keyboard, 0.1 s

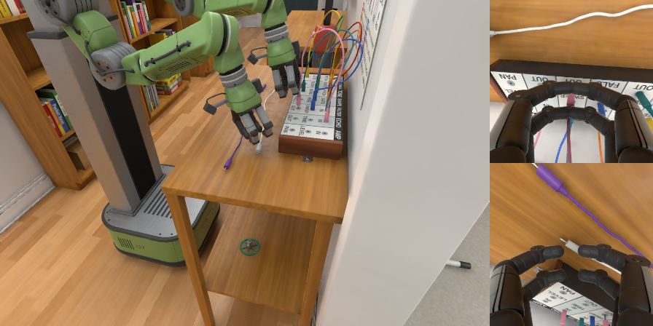R 14 384 594, 30 95 -6, -39 18 90, 16, tips 19 -16 131, 18 16 131, -18 16 130, -18 -16 131. L 116 339 735, 27 95 -16, 27 8 96, 0, tips 18 5 131, 18 -4 132, -18 -8 129, -18 3 129. Base. Camera 1183, -3 61 79, 100 4 0

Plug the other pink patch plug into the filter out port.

L> f2
